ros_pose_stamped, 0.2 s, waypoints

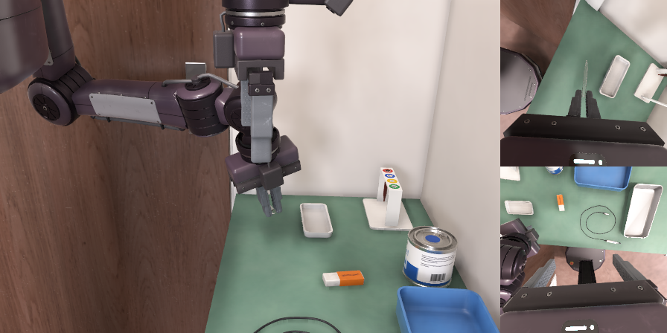R 375 -8 286, 0 0 -100, 0 -100 0, 110. L 428 204 73, 20 24 -95, 94 21 25, 8. Camera 318 -538 474, 9 91 -40, 100 -10 0
right_pose: {position: {x: 0.3754, y: -0.0078, z: 0.2864}, orientation: {x: 1.000, y: 0.000, z: -0.001, w: 0.001}}
right_gripper: {position: 0.1100}
left_pose: {position: {x: 0.4281, y: 0.2043, z: 0.0725}, orientation: {x: 0.607, y: 0.779, z: 0.156, w: 0.006}}
left_gripper: {position: 0.0081}

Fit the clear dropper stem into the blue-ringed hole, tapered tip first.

right_pose: {position: {x: 0.3758, y: -0.0077, z: 0.2863}, orientation: {x: 1.000, y: 0.000, z: -0.001, w: 0.000}}
left_pose: {position: {x: 0.4639, y: 0.2193, z: 0.1025}, orientation: {x: 0.495, y: 0.846, z: 0.180, w: 0.085}}
left_gripper: {position: 0.0059}
